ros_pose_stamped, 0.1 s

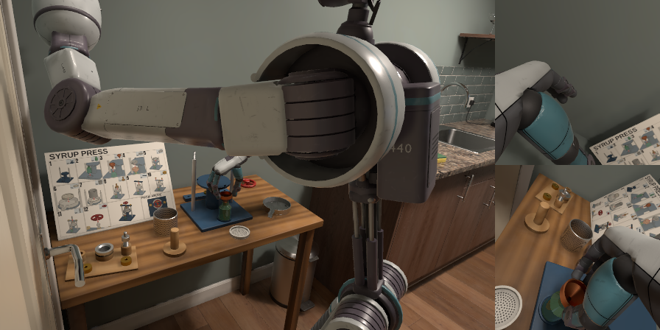R 522 -215 130, 1 0 -100, 59 81 0, 44, tips 22 21 153, 30 86 155, 5 85 154. L 861 128 617, 0 0 -100, -94 33 1, 119, tips 21 14 152, 30 -130 154, 6 -130 154. Base. Camera -184 685 705, 52 -77 -37, -80 -59 8
right_pose: {position: {x: 0.5221, y: -0.2147, z: 0.1295}, orientation: {x: 0.309, y: 0.951, z: 0.001, w: 0.006}}
right_gripper: {position: 0.0439}
right_thumb: {thumb_x: 0.0217, thumb_y: 0.0211, thumb_z: 0.1530}
right_index: {index_x: 0.0301, index_y: 0.0859, index_z: 0.1546}
right_middle: {middle_x: 0.0051, middle_y: 0.0848, middle_z: 0.1545}
left_pose: {position: {x: 0.8609, y: 0.1277, z: 0.6169}, orientation: {x: 0.577, y: -0.817, z: -0.003, w: 0.000}}
left_gripper: {position: 0.1190}
left_thumb: {thumb_x: 0.0214, thumb_y: 0.0135, thumb_z: 0.1519}
left_index: {index_x: 0.0299, index_y: -0.1296, index_z: 0.1536}
left_middle: {middle_x: 0.0058, middle_y: -0.1301, middle_z: 0.1545}
base: {forward: 0.0000, left: 0.0000, turn_left: 0.000}

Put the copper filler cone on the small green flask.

right_pose: {position: {x: 0.5221, y: -0.2147, z: 0.1235}, orientation: {x: 0.309, y: 0.951, z: 0.000, w: 0.006}}
right_gripper: {position: 0.0291}
right_thumb: {thumb_x: 0.0224, thumb_y: 0.0328, thumb_z: 0.1513}
right_index: {index_x: 0.0297, index_y: 0.0785, index_z: 0.1525}
right_middle: {middle_x: 0.0055, middle_y: 0.0795, middle_z: 0.1529}
left_pose: {position: {x: 0.8609, y: 0.1277, z: 0.6167}, orientation: {x: 0.577, y: -0.817, z: -0.003, w: 0.000}}
left_thumb: {thumb_x: 0.0213, thumb_y: 0.0135, thumb_z: 0.1519}
base: {forward: 0.0001, left: 0.0000, turn_left: 0.000}
